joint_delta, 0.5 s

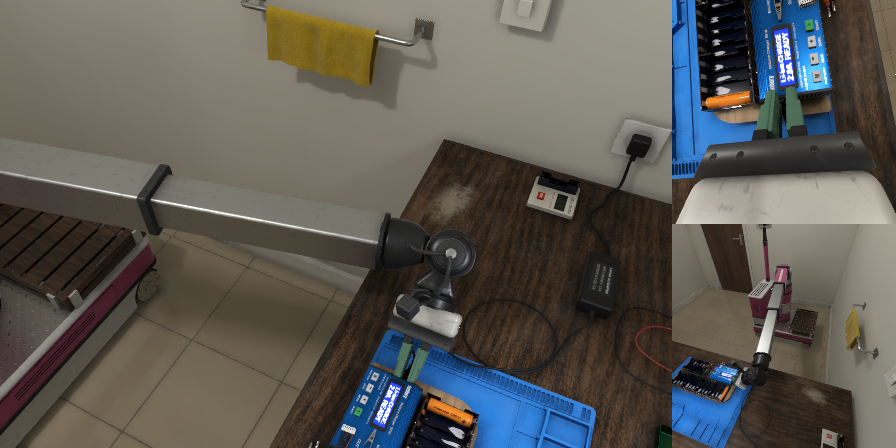R joints 78 90 363 348 -52 -99 -83, 46 -1227 812, -79 0 -62, 1 100 -1, 9. Camera -360 -1309 1568, 61 30 -73, 44 -90 0

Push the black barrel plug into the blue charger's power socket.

R501500499499497502500515
